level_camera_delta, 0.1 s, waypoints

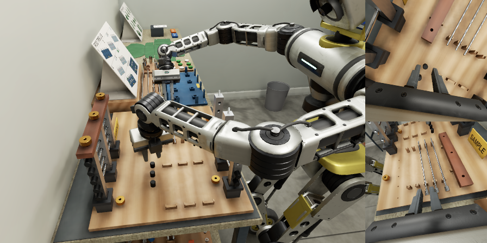R -62 493 888, 9 70 -70, -99 0 -13, 18. L -97 498 537, -9 97 25, 93 -1 38, 29. Base. Camera 1419, 0 57 82, 100 1 0

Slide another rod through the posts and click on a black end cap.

R500500500501500500500 L498500502499500501500
